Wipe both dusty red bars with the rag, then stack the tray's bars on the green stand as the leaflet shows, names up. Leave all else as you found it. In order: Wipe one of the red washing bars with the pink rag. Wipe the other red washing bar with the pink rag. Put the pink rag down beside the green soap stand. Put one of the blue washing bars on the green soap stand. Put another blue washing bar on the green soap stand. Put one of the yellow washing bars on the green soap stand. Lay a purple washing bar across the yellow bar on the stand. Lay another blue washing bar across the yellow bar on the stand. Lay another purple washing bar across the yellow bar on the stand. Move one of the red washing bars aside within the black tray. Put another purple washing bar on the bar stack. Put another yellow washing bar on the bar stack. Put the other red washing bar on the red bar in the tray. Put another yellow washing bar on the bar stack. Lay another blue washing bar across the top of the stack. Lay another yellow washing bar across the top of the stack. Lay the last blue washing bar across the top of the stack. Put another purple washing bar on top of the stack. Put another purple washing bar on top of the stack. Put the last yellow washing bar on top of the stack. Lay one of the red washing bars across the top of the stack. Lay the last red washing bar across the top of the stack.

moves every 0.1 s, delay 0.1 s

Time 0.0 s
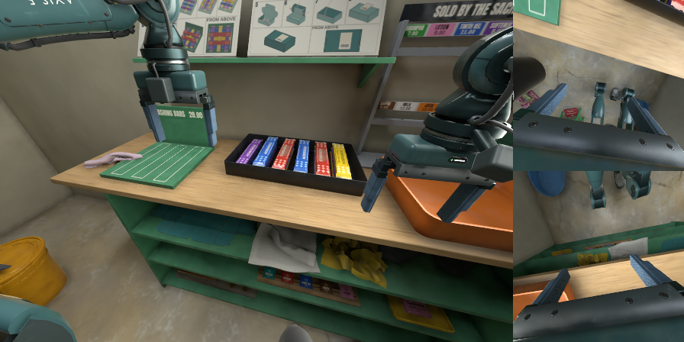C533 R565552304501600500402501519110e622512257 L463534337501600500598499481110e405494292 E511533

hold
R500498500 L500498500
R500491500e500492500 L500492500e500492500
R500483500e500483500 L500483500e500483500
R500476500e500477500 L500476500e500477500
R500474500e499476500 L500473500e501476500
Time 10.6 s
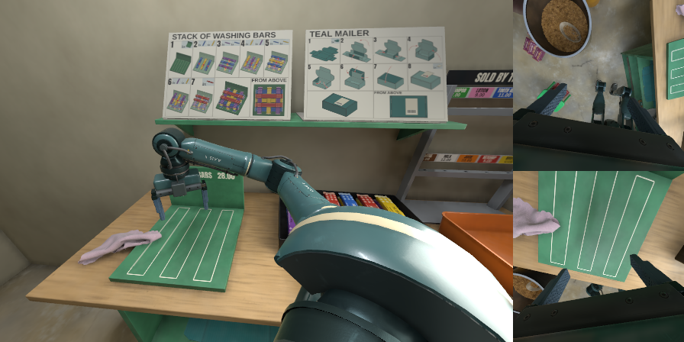C526 R448582354500600500592500539110e519553355 L387537238500600501557499582110e405496167 E445526

hold
hold
hold
R494501501500499500500e496495500
R486502502501497501497e493491500
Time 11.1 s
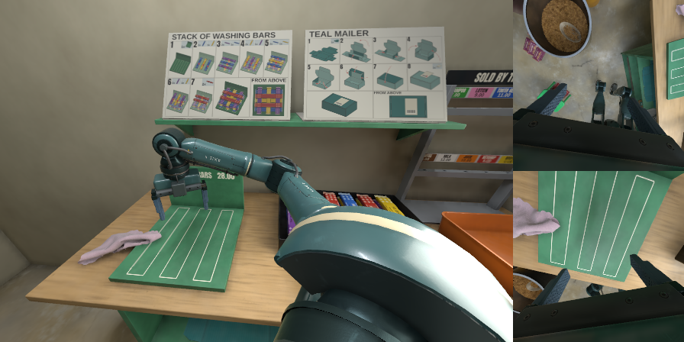C526 R448582354500600500592500539110e519552355 L387537238500600501557499582110e405496167 E445526

R476504504503493504500
R469505505506488506500
R465505505507485508500
R465506505507484508495
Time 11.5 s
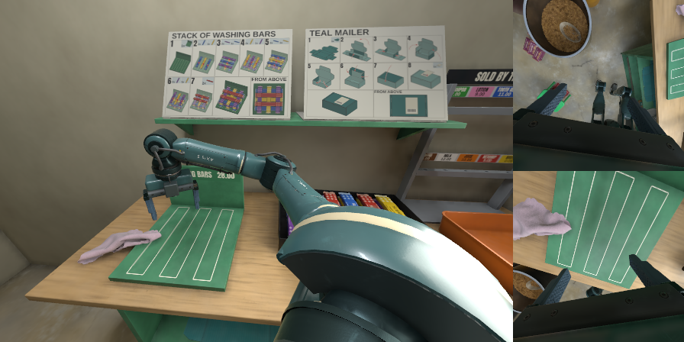C526 R437583356494600505586503550107e512550354 L387536238500600501557499582110e405496167 E445526

R466506506507483508500
R466506506508483509500
R466506505508483509500
R466507505508484509496
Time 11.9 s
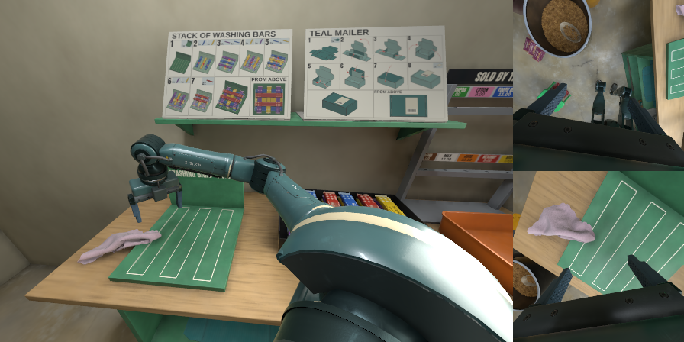C526 R423586358480597512571506570102e507552352 L387536238500600501557499582110e405496167 E445526

R465507504507484509500
R466508504507484508500
R467508504508483508500
R466508504508483509495
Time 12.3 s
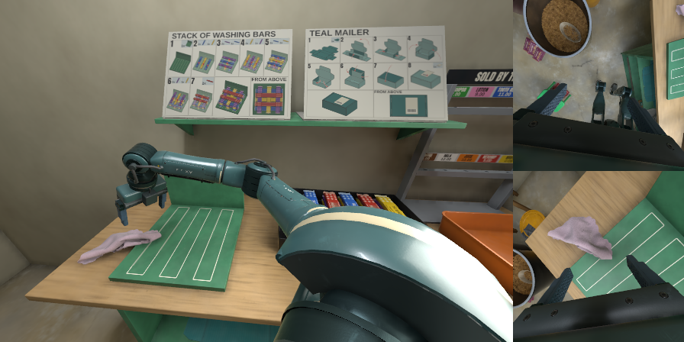C526 R409589360466593515552505585098e501554350 L387536238500600501557499582110e405496167 E445526

R466508504507484509500
R467509504507485508500
R467511504506488506500
R469512504503492504497
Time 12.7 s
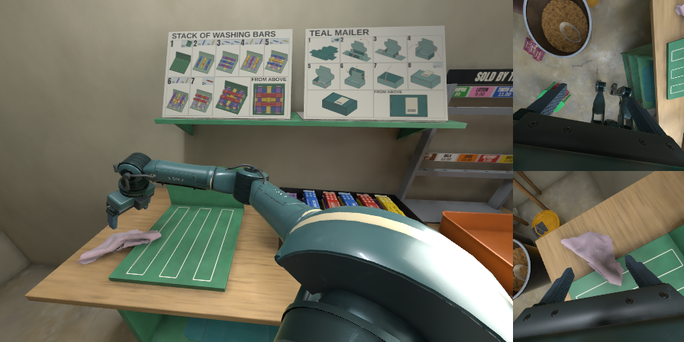C526 R395593362452586515531501595093e494556347 L387536238500600501557499582110e405496167 E445526

R475511503
R483508503501500501500
R491505502501500501500
R497504500
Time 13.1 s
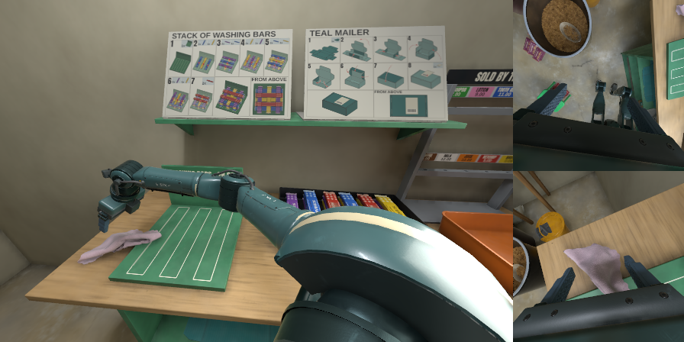C526 R385597363449585514526500596090e487557342 L387536238500600501557499582110e405496167 E445526

R500503500
hold
hold
hold
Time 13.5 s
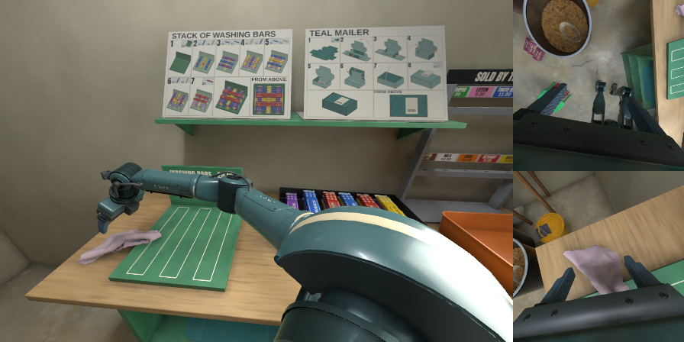C526 R385598363449585514526500597090e487558342 L387536238501600501557499582110e405496167 E445526

R500506499
R500513498
R500524497
R500532497
R500538498500501500500
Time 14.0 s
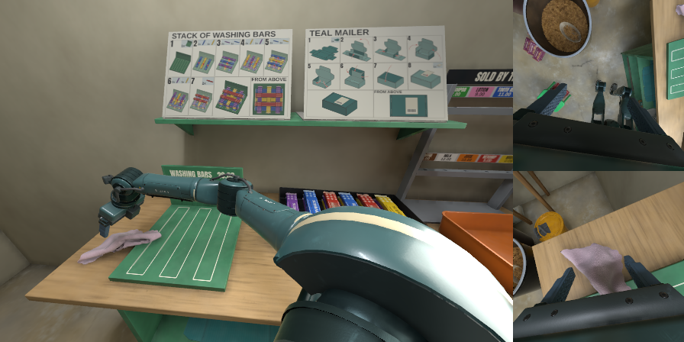C526 R385605362449585514526500597090e488562341 L387536238501600501557499582110e405496167 E445526

R500536499
R500528499
R500520499
R500512500
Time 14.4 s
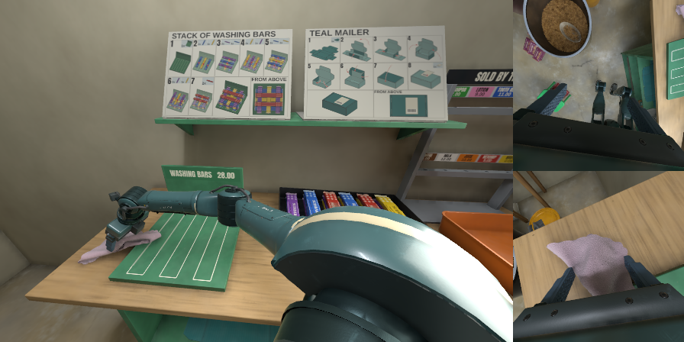C526 R385618362449585514527500596090e487567339 L387536238501600501557499582110e405496167 E445526

R500507500
hold
R500501500
R500500500500500500460
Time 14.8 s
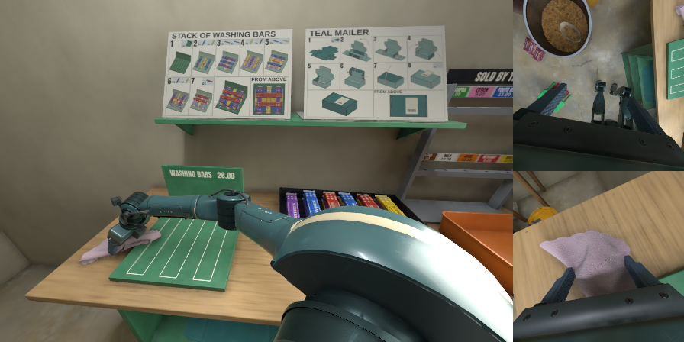C526 R385621362449585514527500596090e487568339 L387536238501600501557499582110e405496167 E445526

R500500500500500500460
R500500500500500500490
R500500500500500500490
R500500500500500500490
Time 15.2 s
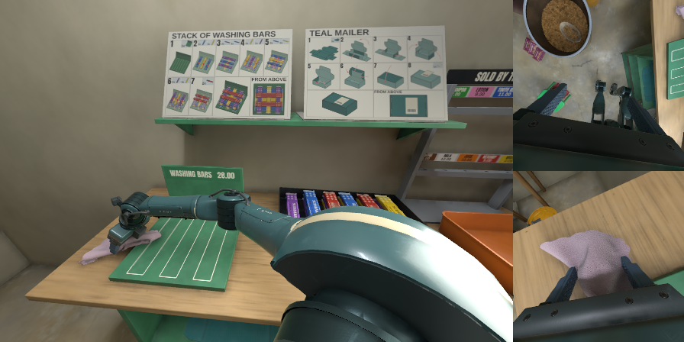C526 R385621362449585514527500596078e487568339 L387536238501600501557499582110e405496167 E445526

R500500500500500500490
R500500500500500500490
R500500500500500500490
R500500500500500500490
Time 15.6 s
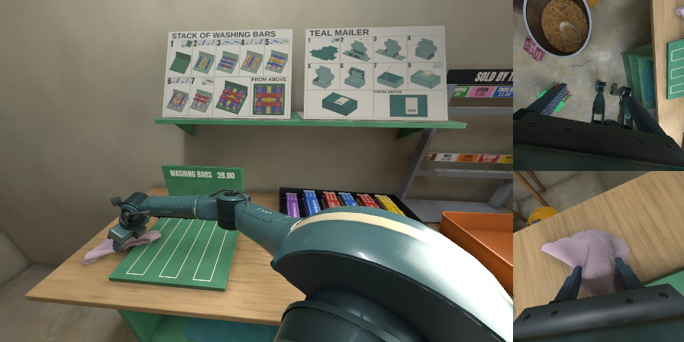C526 R385621362449585514527500596058e487568339 L387536238501600501557499582110e405496167 E445526

R500500501500500500490
R500500501500500500490
R500500500500500500490
R500499499500500500490
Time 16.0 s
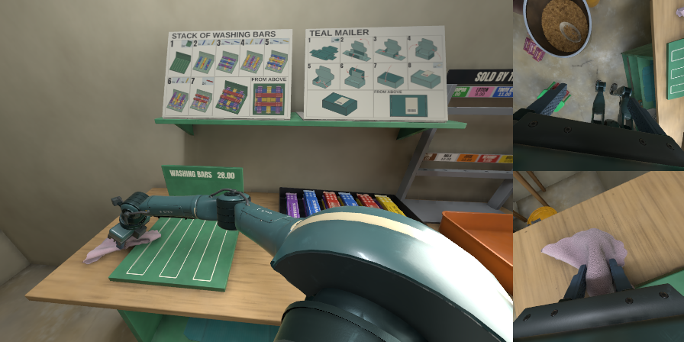C526 R385621362449585514527500596038e487568339 L387536238501600501557499582110e405496167 E445526

R500500500500500500490
R500500501500500500490
R500500500500500500490
R500500500500500500490
